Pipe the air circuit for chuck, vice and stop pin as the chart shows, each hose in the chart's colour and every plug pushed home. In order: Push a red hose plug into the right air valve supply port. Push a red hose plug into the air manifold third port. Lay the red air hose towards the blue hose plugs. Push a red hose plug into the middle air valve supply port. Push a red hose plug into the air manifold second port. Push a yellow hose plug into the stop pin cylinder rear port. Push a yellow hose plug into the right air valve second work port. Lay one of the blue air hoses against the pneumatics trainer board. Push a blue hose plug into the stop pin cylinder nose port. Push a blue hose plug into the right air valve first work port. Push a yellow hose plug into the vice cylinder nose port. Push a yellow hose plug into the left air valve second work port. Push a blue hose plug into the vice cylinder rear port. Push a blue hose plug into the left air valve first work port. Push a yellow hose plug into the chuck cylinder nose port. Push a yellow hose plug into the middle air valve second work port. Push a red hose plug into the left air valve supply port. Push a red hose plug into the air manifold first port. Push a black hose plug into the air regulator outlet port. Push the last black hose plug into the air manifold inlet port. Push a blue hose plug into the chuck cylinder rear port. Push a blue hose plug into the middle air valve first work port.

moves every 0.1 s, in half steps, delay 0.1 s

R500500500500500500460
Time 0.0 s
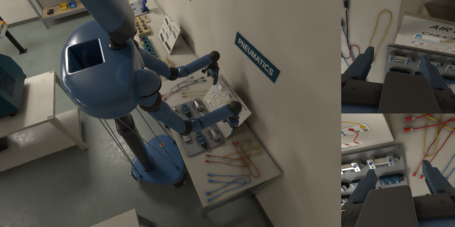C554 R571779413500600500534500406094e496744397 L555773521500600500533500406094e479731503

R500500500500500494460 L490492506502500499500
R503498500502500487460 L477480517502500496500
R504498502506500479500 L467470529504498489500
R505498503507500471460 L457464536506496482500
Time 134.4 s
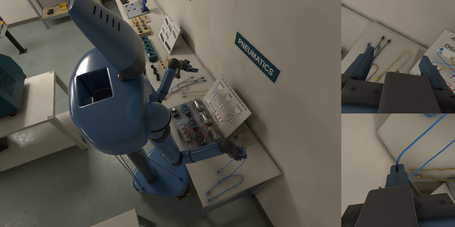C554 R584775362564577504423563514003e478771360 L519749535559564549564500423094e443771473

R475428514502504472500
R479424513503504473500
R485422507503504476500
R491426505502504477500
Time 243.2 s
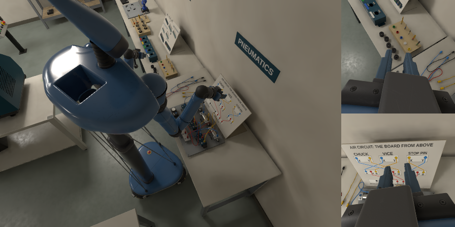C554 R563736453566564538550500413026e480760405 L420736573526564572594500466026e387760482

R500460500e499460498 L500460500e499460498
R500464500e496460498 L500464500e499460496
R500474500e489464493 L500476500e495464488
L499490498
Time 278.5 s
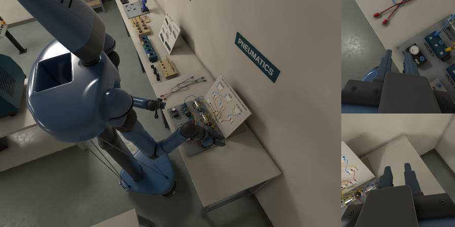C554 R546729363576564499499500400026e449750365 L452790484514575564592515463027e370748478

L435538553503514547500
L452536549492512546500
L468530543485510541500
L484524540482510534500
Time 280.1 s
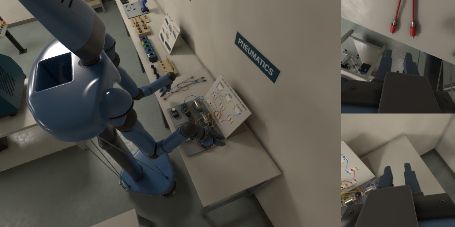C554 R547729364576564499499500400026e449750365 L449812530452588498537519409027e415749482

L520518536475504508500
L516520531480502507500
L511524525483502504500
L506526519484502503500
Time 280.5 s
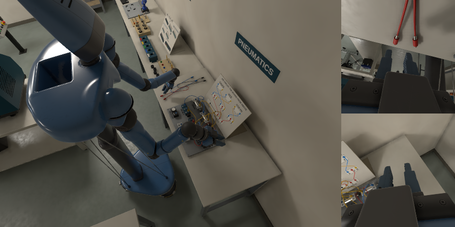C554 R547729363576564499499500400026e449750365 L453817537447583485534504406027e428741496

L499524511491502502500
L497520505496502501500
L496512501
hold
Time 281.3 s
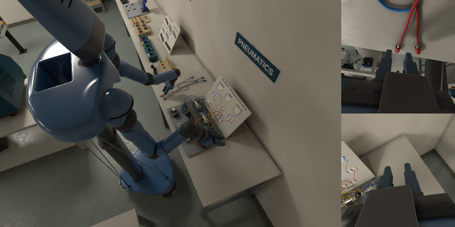C554 R547729363576564499499500400026e449750365 L452822539446582481533500405027e432737501

L477518491500504500500
L479516491
L488516495500502500500
L494518500
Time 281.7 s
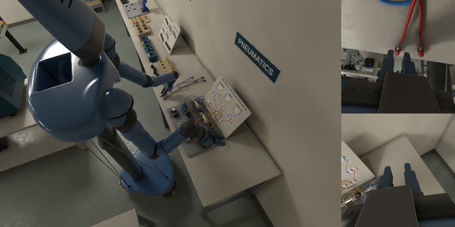C554 R546728363576564499499500400026e449750365 L447826537445582482531500405020e429740499

L500514503
L500512500
L496506498
L490502498
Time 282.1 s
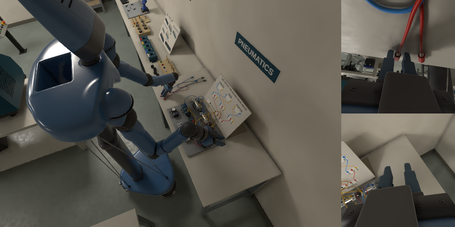C554 R547729364576565499499500400026e449750365 L447829537445582482530500405020e430739500

L489502496
L489502496
L493502498
hold
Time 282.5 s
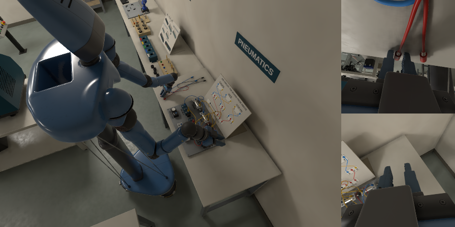C554 R546728363576564499499500400026e449750365 L445829537445582482530500405019e428740499

hold
L499502498500500500481
hold
hold
hold
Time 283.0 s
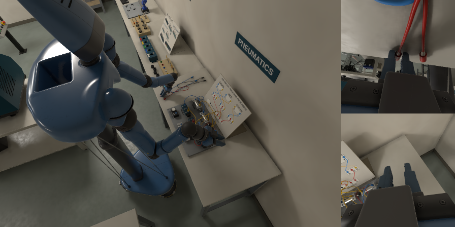C554 R546729363576564499499500400026e449750365 L445829536445582482530500405012e428740499

hold
hold
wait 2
L498488501502502499500
L501472502502504499500
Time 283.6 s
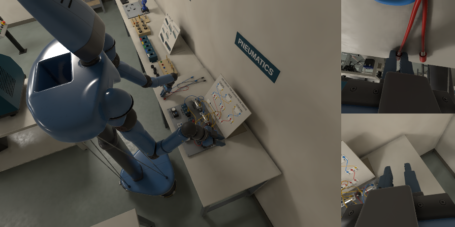C554 R546729363576564499499500400026e449750365 L445829536445582482530500405011e427741498

L507452499502508499500
L515434503503512497500
L530420514503522495500
L545410528505534493500
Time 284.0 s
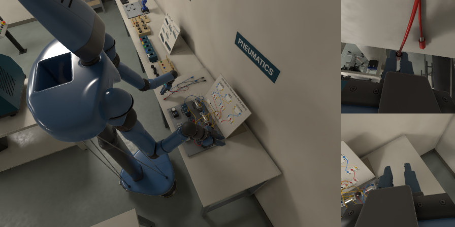C554 R546728364576564499499500400026e449750365 L448817537447584489523501403011e423744492

L558412540506544492500
L567420551508550493500
L571432555512554495500
L569440556513554497500
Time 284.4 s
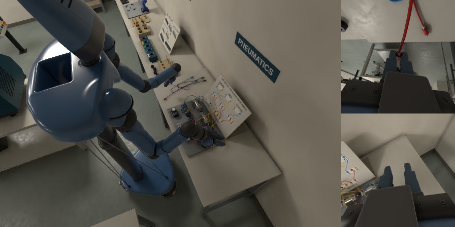C554 R546728363576564499499500400026e449750365 L461798547452587511488506401011e427743491

L567442553514552498500
L561442550516552500500
L557442546517552504500
L554440541519552507500
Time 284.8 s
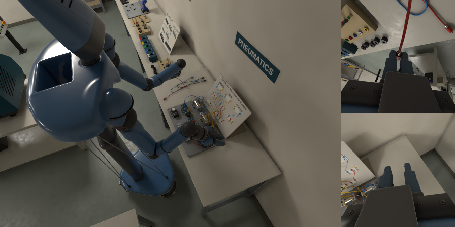C554 R547729363576564499499500400026e449750365 L475785559462584539450516415011e432741491

L550436534522550510500
L542434527523548512500
L534432518524546516500
L525428510527544519500
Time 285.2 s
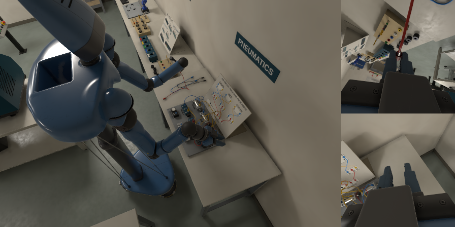C554 R547729363576565499499500400026e449750365 L486771566475573564420522444011e432742488

L516424500530542522500
L505418488531538524500
L491408474529532525500
L480400464529526525500
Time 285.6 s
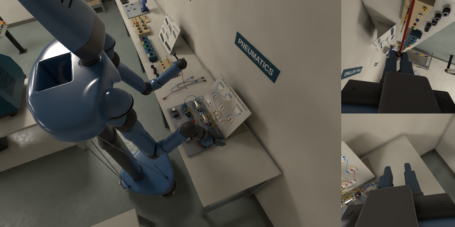C554 R547729363576565499499500400026e449750365 L489753565487553584404515476011e426746482

L476400466523518520500
L478404471515510514500
L483414480511504509500
L488428486507502508500
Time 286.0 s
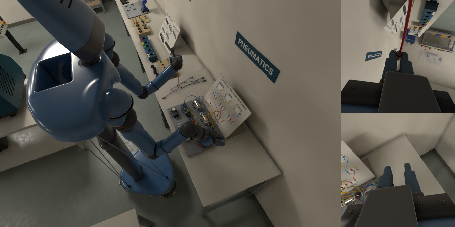C554 R546728363576564499499500400026e449750365 L484731558492539592401504490011e424747478

L492438491
L493444492503500503500
L495450494
L496454495503500500500
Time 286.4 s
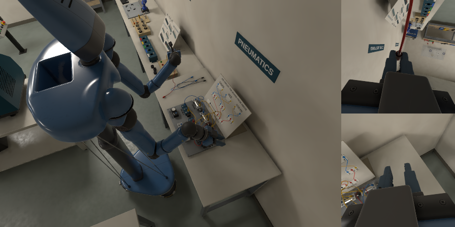C554 R547729363576564499499500400026e449750365 L483718556492536593400501491011e428745479

L497460497
L497462497
L499464498501500502500
L499464498
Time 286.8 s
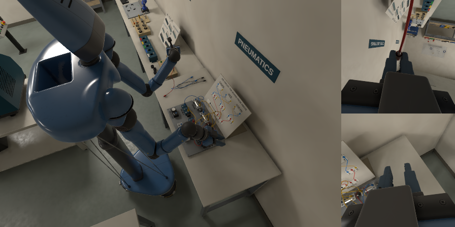C554 R546729363576564499499500400026e449750365 L482709555492535593400501491011e433743481

L499464498
L499466498
L499468498
L499470498
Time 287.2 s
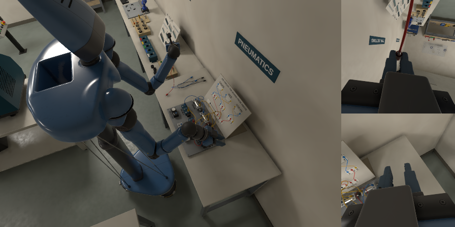C554 R547729363576564499499500400026e449750365 L482701555492534594400500491011e437741482

L499468498
L499470498
L500478500
L500486500
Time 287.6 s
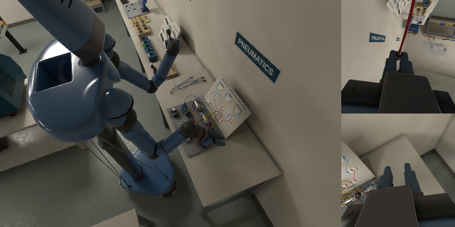C554 R547729363576564499499500400026e449750365 L482695554492534594400500491011e441738483

L500496497
L501508492500502500500
L501518489
L502524487
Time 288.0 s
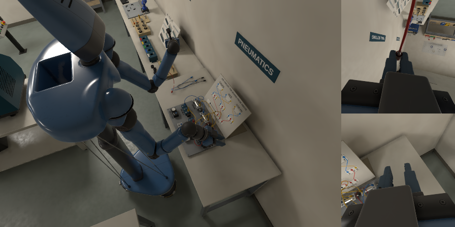C554 R547729363576564499499500400026e449750365 L482695553492534594400500492011e440739482

L502526487
L502522487
L501512492
hold
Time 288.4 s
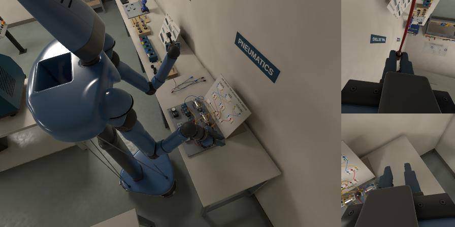C554 R546729363576564499499500400026e449750365 L483700551493534594400500492011e437741480

hold
hold
hold
hold
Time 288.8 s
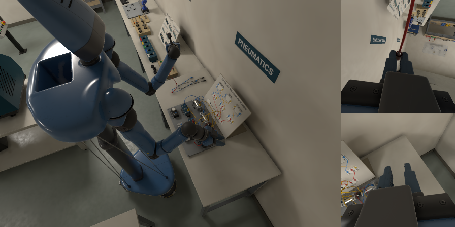C554 R546729363576564499499500400026e449750365 L483700551492534594400500492011e437741480

L498500501
hold
hold
L500498500
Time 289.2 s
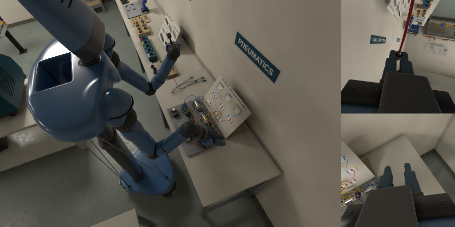C554 R546729363576564499499500400026e449750365 L482700551492534594400500492011e437741480

hold
L500486500
L500464500
L499452498
L499454498
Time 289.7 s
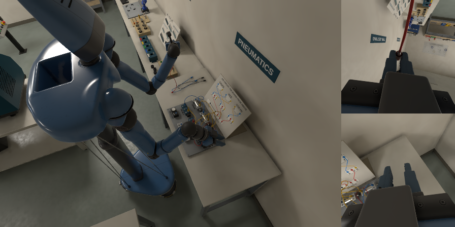C554 R546728363576564499499500400026e449750365 L482695551493535594400500492011e442738482

L492466507
L480482520
L471492528
L466498531
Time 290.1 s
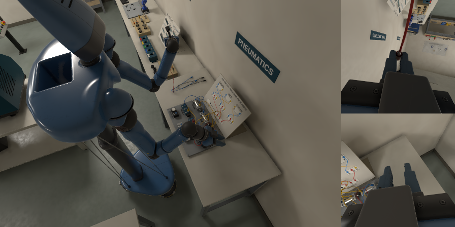C554 R547729363576565499499500400026e449750365 L480689553492534594400500492011e443737485

L468500530
L469500529
L469498529
L469498529
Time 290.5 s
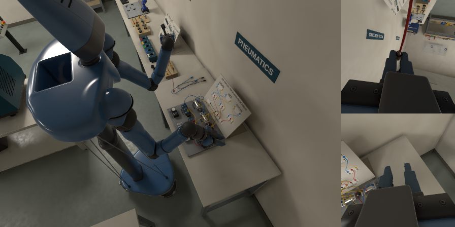C554 R546728364576564499499500400026e449750365 L472689560493534594400500492011e440738489

L469500529
L469500529
L468500530
L468498530
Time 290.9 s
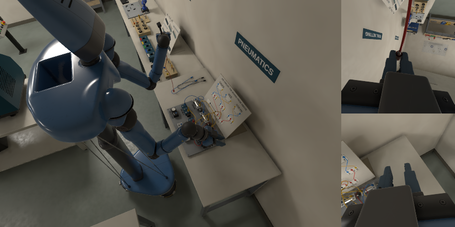C554 R547729363576564499499500400026e449750365 L466689567493534594400500492011e436739492

L469502529
L469510529
L476522521
L489532509
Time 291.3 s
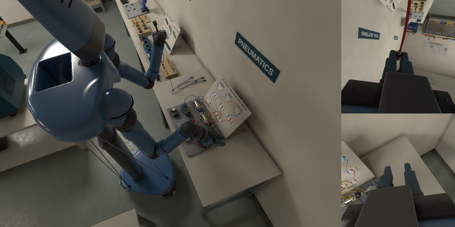C554 R547729363576564499499500400026e449750365 L459691573493534594400500492011e431741494

L498540501
L502540499
L500530497
L499514498
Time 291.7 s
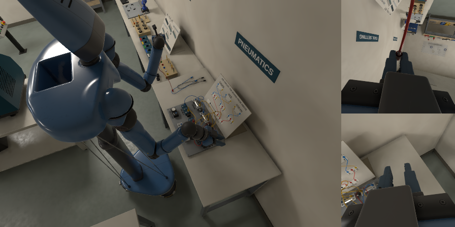C554 R546729363576564499499500400026e449750365 L458699574492534594400500492011e425744490

hold
hold
hold
hold
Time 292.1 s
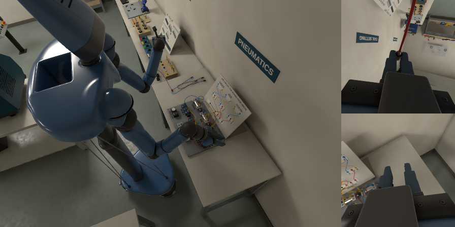C554 R546728363576564499499500400026e449750365 L458700574493534594400500492011e425744490

hold
L505524488
L512554474499502498500
L519578460499508493500
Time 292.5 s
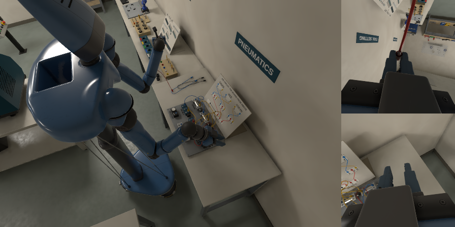C554 R547729364576564499499500400026e449750365 L459704572493535594400501492011e421746486

L524594448497512487500
L528600437492518481500
L532596433486522475500
L532586433480524467500
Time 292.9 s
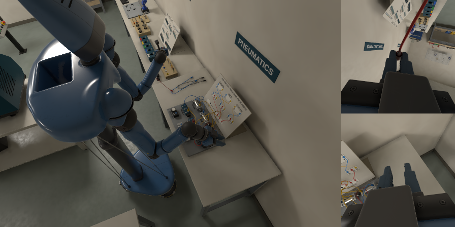C554 R547729363576565499499500400026e449750365 L465725560507539592401512503011e404752472

L532574433472526461500
L532562436468524459500
L531554441463520460500
L530548443460516463500
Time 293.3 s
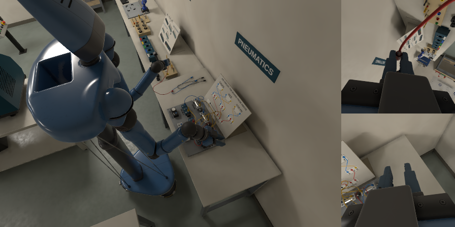C554 R546728363576564499499500400026e449750365 L472741545536550579410542513011e390752464

L528546444459512464500
L528546444456508467500
L528544447454504468500
L528544447453500469500
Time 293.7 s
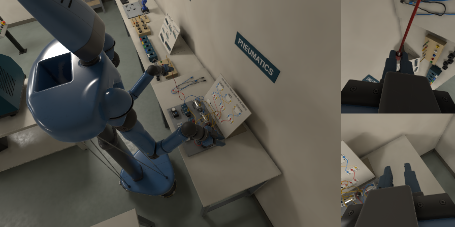C554 R546729363576564499499500400026e449750365 L479752533556560557426568501011e384751460

L528544447450498472500
L527542448449496475500
L525542449451494476500
L525542449451492479500
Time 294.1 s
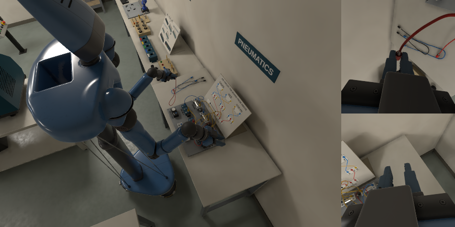C554 R546729363576564499499500400026e449750365 L485761521568564535443577471011e382751458

L524540451449490480500
L524540451449488483500
L523540454449486486500
L523538454449482486500
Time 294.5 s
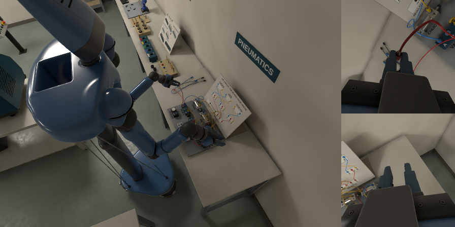C554 R546729363576564499499500400026e449750365 L491771510575564517458566438011e381750458

L523538454448482489500
L522542455450480490500
L522546458450478490500
L520554456449478493500
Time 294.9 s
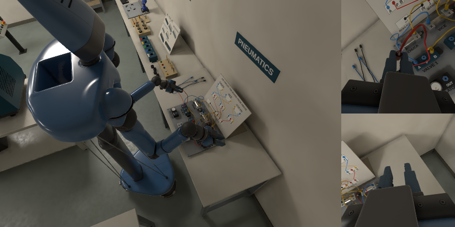C554 R546729363576564499499500400026e449750365 L496780500579561504475539411011e380750459

L519566457451478495500
L517586464458478497500
L515598471466482497500
L508582482480490498500
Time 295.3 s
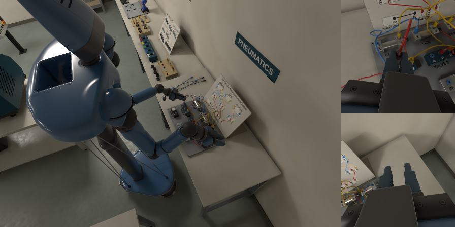C554 R546728363576564499499500400026e449750365 L501797491582558497492506401011e381751461

L500556494493496501500
L499528498
hold
hold
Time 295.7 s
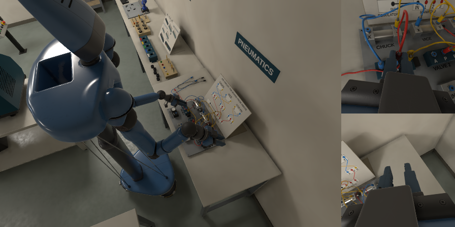C554 R547729363576564499499500400026e449750365 L501808490582557496495500400011e383751462

hold
L500514500
L500528500
L500528500
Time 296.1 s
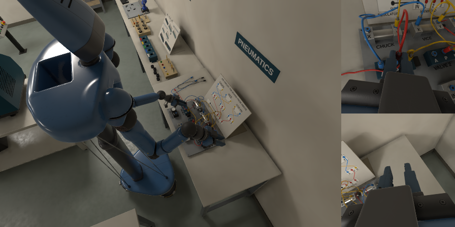C554 R546728363576564499499500400026e449750365 L501810490582557496495500400011e384751462

L498522501
L498516501
L500514500
L500516500
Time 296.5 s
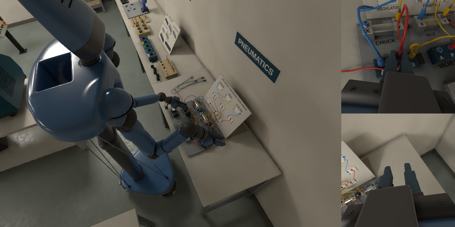C554 R546729363576564499499500400026e449750365 L501814490582557496495500400012e385751463

L500522500
L500526500
L500528500
hold
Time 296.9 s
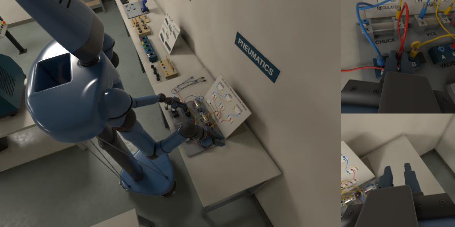C554 R546728363577564499499500400026e448750365 L501816490583556497496501400011e386751463

L497520500
hold
hold
L497510500500500506515
